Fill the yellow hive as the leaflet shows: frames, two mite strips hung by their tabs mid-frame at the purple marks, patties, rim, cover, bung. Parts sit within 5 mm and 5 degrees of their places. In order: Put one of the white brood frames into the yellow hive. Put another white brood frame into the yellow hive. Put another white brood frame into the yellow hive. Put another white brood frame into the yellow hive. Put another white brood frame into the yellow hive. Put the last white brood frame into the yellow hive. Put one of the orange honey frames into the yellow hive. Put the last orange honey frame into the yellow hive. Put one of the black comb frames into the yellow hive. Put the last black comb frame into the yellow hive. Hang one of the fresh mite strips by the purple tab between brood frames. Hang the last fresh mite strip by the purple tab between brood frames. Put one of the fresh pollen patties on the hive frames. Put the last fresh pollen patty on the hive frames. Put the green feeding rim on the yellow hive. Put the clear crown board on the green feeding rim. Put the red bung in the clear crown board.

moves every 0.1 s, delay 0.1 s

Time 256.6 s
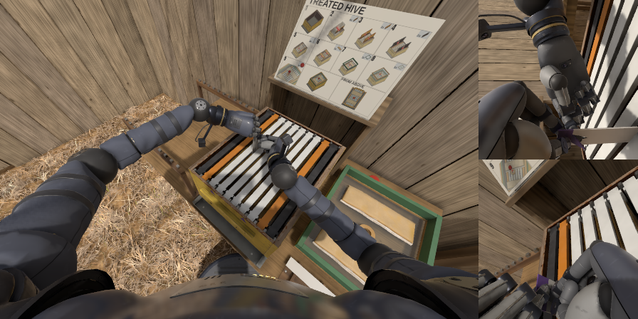C555 R511620363432523569573525563000t521544580i517547624m506544575r490540566l477539560e580624260 L510615364561563548427522565000t515461624i517450624m507455563r490458556l478458551e408586305 E500554

R501499499i499504501
R506499495
R512499489i499503501e514496491 Lt505478491
R517500485i499503501e519494487
R515500487i500499500
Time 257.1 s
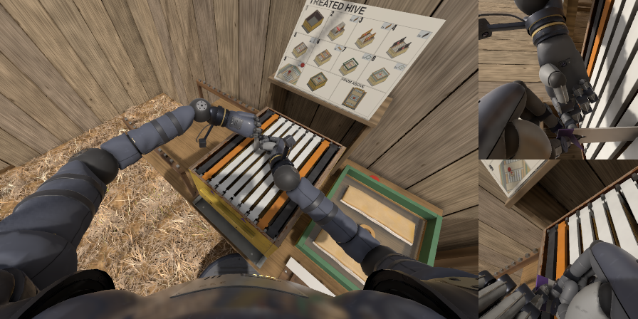C555 R514620361432523569573525564000t521544580i517550625m506544575r490540566l477539560e584623257 L511615363561563547427522565000t515459624i517449625m507455563r490458556l478458551e408586305 E500554

R510500491
R504500495i500498499
R501500498
hold
hold
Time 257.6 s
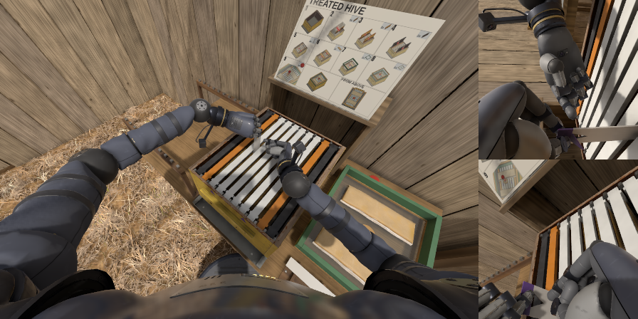C555 R519620356432523569573525564000t521544580i517548624m506544575r490540566l477539560e589622253 L511615363561563547427522565000t515459624i517449625m507455563r490458556l478458551e408586305 E500554

R505500496
R510500491 L500501500
R516499486 L500506500
R520497482e522489482 L501513500500499500500
R521496481 L501524500500498500500
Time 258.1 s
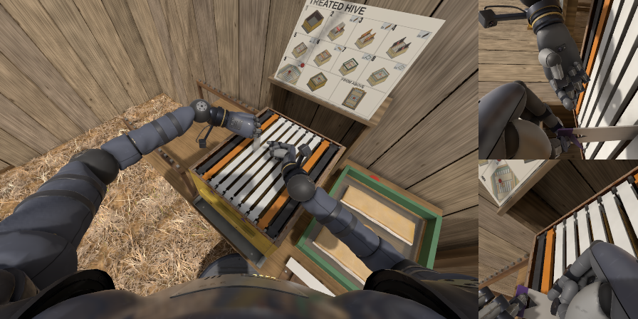C555 R523620353432523569573525564000t521544580i517548624m506544575r490540566l477539560e592620249 L511616363561563547427522565000t515459624i517449625m507455563r490458556l478458551e408587304 E500554

R520495483e517491479 L500532500500498500500
R514495487e509496481 L500529499500498500500
R508496492e503499486 L500518500
R504498496 L500508500
hold
